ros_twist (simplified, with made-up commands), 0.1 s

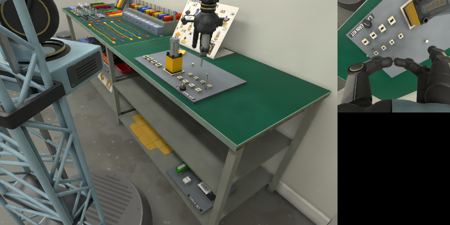R 563 -347 944, 7 2 -100, 95 31 7, 2, tips 0 -15 157, 30 96 176, 0 10 159, -30 97 175. Camera -335 -523 1288, 75 27 -60, 36 -93 2

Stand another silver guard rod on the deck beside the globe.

twist: {linear: {x: 0.025, y: 0.125, z: 0.210}, angular: {x: -0.01, y: -0.01, z: -0.13}}
gripper: {position: 0.000}
thumb: {thumb_x: 0.000, thumb_y: 0.000, thumb_z: 0.000}
index: {index_x: 0.000, index_y: 0.000, index_z: 0.000}
middle: {middle_x: 0.000, middle_y: 0.000, middle_z: 0.000}
ring: {ring_x: 0.000, ring_y: 0.000, ring_z: 0.000}
